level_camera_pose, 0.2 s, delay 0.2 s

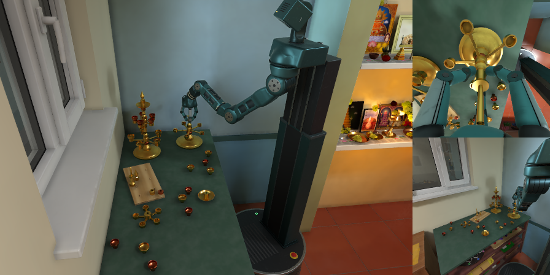R -77 850 1626, 0 100 0, 92 0 -38, 21, tips 0 -20 153, 16 9 152, -16 9 153. Base. Camera 1019, 2 51 86, 100 -3 0
R481713656500600500592500462021t500500500i500500500m500500500 B500500500

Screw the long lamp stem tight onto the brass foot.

R481713657500600499600500497028t500497500i504502500m497502500
